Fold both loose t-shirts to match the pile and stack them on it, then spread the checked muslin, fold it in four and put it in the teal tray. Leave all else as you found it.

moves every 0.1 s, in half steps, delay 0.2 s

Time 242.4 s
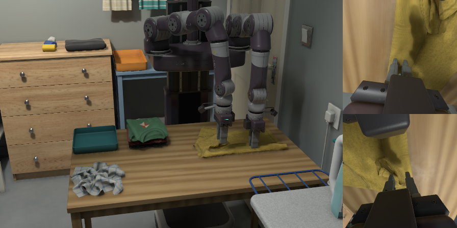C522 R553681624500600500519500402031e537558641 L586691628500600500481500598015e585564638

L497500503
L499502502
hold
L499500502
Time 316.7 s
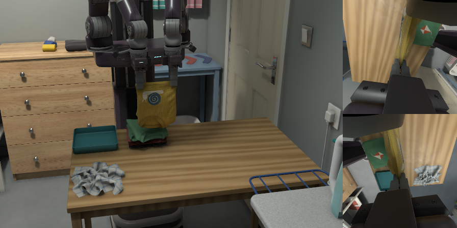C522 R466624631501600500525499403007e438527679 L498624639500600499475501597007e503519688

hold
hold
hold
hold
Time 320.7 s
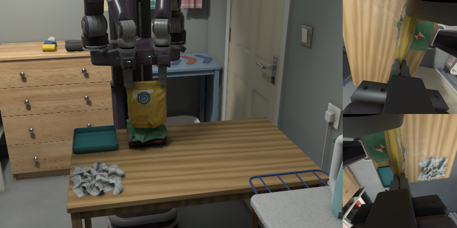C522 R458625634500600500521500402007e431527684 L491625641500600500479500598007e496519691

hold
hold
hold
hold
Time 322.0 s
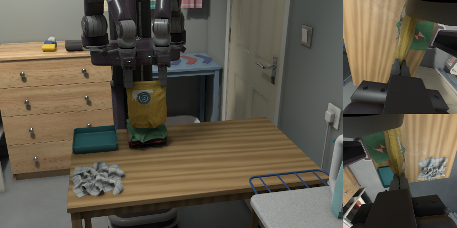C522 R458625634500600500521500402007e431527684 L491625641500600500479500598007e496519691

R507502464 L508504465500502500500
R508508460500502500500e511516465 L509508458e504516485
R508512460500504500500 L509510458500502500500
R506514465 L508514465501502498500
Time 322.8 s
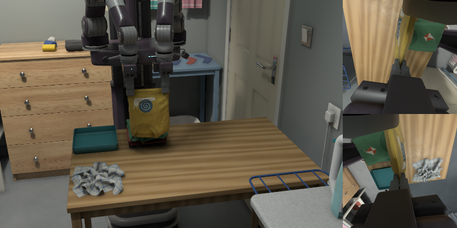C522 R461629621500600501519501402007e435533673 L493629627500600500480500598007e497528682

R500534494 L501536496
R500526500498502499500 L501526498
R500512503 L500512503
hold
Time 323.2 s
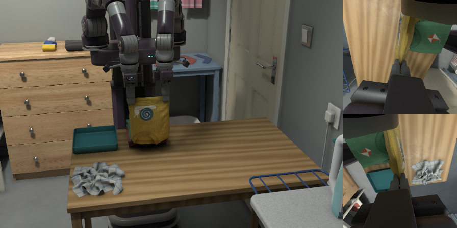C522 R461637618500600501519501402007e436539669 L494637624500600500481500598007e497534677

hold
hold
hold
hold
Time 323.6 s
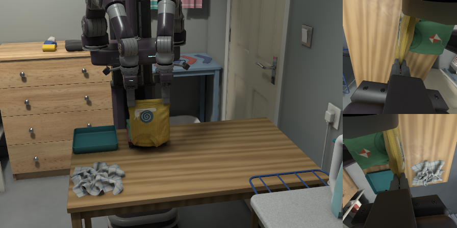C522 R461638618500600500519500402007e436540669 L494638625500600500481500598007e497535677

hold
hold
hold
hold
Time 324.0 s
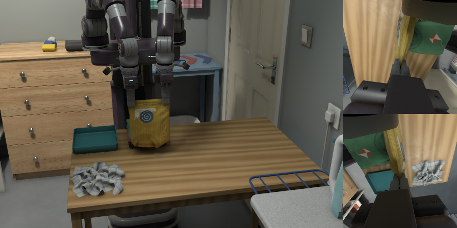C522 R461638618500600500519500402007e436540669 L494638624500600500481500598007e497535677

hold
hold
hold
hold
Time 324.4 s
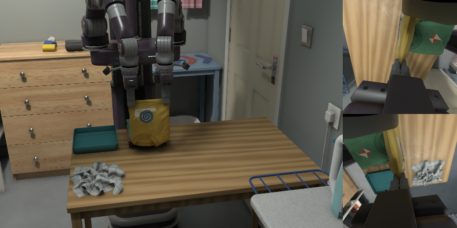C522 R461638618500600500519500402007e436540669 L494638624500600500481500598007e497535677

hold
hold
hold
hold
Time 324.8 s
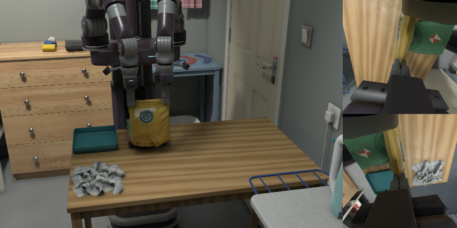C522 R461638618500600500519500402007e436540669 L494638624500600500481500598007e497535677

hold
hold
hold
hold
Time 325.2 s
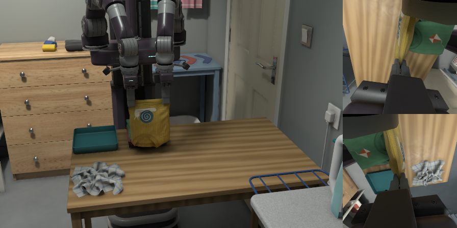C522 R461638618500600500519500402007e436540669 L494638624500600500481500598007e497535677

hold
hold
hold
hold
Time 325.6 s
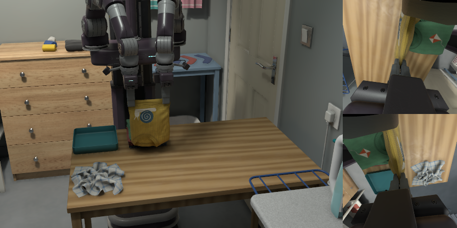C522 R461638618500600500519500402007e436540669 L494638624500600500481500598007e497535677

hold
hold
hold
hold
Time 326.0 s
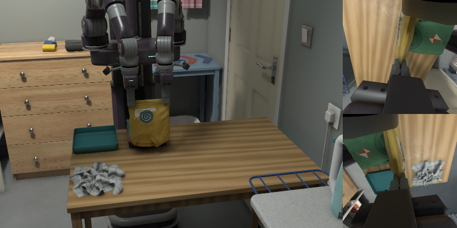C522 R461638618500600500519500402007e436540669 L494638624500600500481500598007e497535677

hold
hold
hold
hold
hold
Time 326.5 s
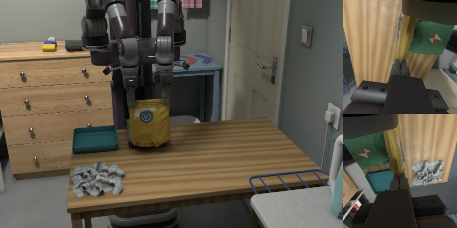C522 R461638618500600500519500402007e436540669 L494638624500600500481500598007e497535677

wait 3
R499500507 L499500507
R497502513 L498502514
R496504520 L498504522
R496506530 L497508529
R494508535 L496510533
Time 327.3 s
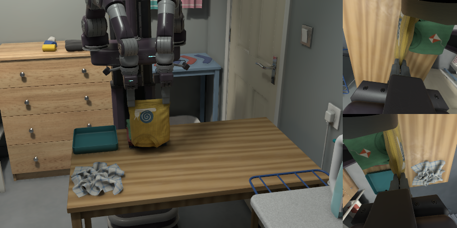C522 R461639619500600500519500402007e436540669 L494639626500600500481500598007e497534677

R493512539502500501500 L495512537
R492512543 L492514543
R490514546 L493514546
R490514546 L491514548
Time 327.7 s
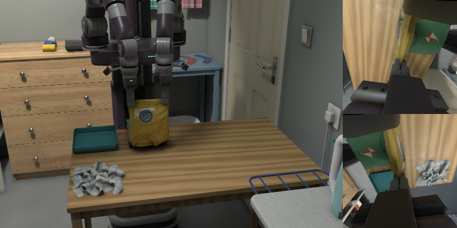C522 R460641626500600500519500402007e436538672 L493641632500600500481500598007e496532679

R491516548500500500500 L491516548
R491518548 L491518548
R490518546 L490518546
R490520546 L491520545
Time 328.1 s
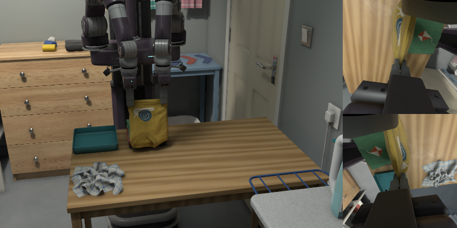C522 R458645636500600500519500402007e436535676 L491645642500600500481500598007e495530681

R491522545 L491522545
R491522545 L491522545
R491524542 L492524543
R491526542 L494526542
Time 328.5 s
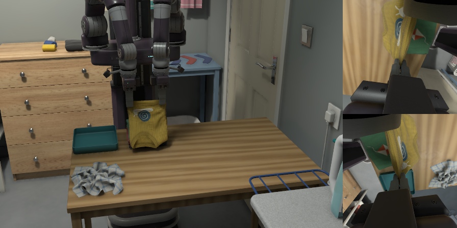C522 R456650646500600500519500402007e436535679 L489650652500600500481500598007e493530681

R491528542 L494528542
R492528540 L492530540
R492530540 L491532539
R492530538 L492532538
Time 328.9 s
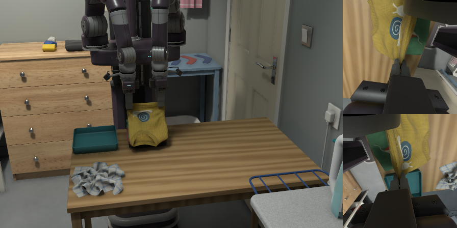C522 R454656655500600500519500402007e437537681 L488656661500600500481500598007e490532680

R493532533 L494532535499500502500
R494532529 L496532530
R494530526 L495530527
R495528522 L496528520
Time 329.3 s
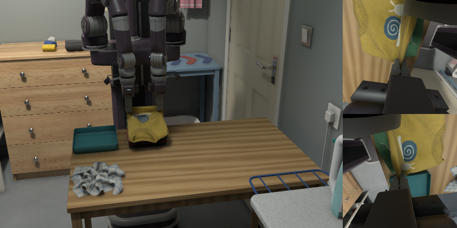C522 R453664663500600500519500402007e439541682 L486664669500600500481500598007e488538678

R497524516 L499524517
R498518512 L498518512
R498510509 L498512509
R498504506
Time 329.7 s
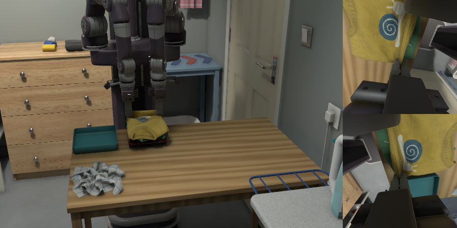C522 R452671667500600500519500402007e442546681 L485671673500600500481500598007e485544675

R499500504
hold
hold
hold
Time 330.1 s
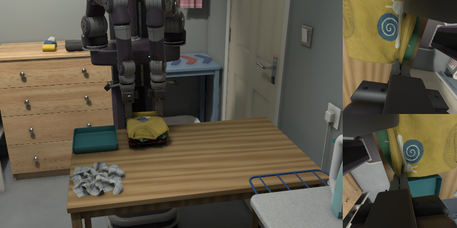C522 R452672668500600500519500402007e442547681 L485672674500600500481500598007e485545675

L500500503
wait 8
R499500504 L499498504
R499500507 L498498506
R499498507500498500512 L499498507501500498513
R498498509 L499498510
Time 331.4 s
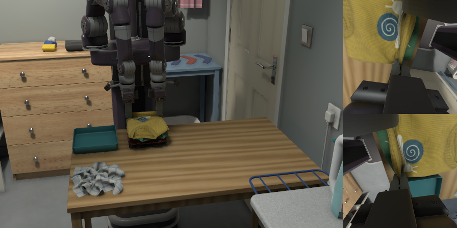C522 R452672669500600500519500402007e442547681 L485672675500600500481500598007e485546675

R498500512500500500506 L498498512500500500505
R497500516 L497500516
R497500519498500499505 L496500520500500500505
R496498520 L495500522
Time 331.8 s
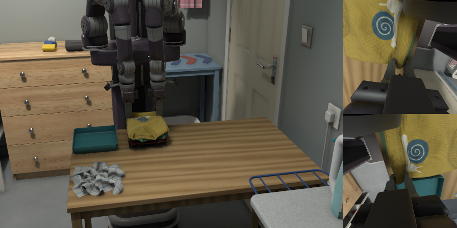C522 R451672671500600500520500402025e442547682 L484672677500600500481500598025e484545675

R495498522500500500503 L495498522500502500503
R495500525e501498514 L495498525
R495498527e499498517 L497498526
R494496526e496496520 L495496527e494500500
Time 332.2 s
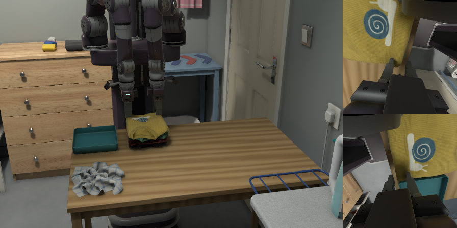C522 R450673675500600500520500402033e443546683 L483673681500600500482500598033e482546676

R495492525500500500503e496494520 L494494526500500500503e485498503
R496488523e496488520 L496488523e486492507
R496482520 L496480520
R497474513 L497474513
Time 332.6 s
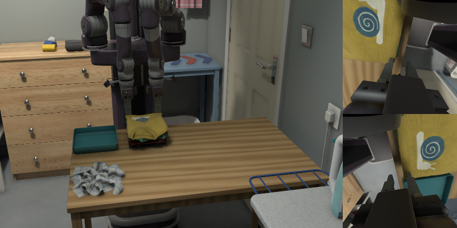C522 R449672680500600500520500402036e442546688 L482672687500600500482500598036e479546677

R499468504 L500468506
R500462500 L501462498
R501458498 L500458497
R501458496 L501458496
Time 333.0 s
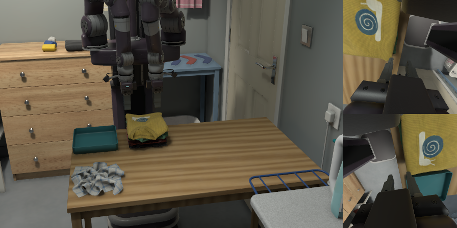C522 R449665682500600500520500402036e440541691 L482665689500600500482500598036e479540680

R501460493e493482505 L502460494e514460533
R503462487 L502464488
R504466485 L503466484
R504472483 L504470483
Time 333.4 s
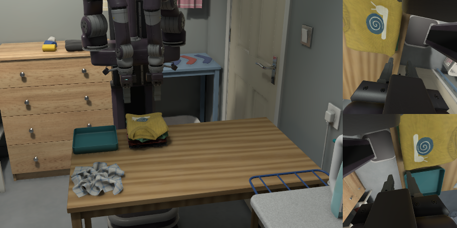C522 R449657681500600500520500402036e437533694 L482657687500600500482500598036e482531685

R504476483 L503476484
R504482485 L502482486
R502488491 L502488491
R501492496
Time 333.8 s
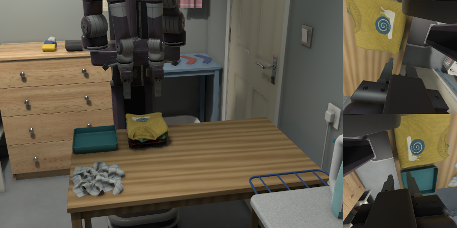C522 R450650677500600500520500402036e435528695 L483650683500600500482500598036e485524690

hold
hold
hold
B504500500
B515500499
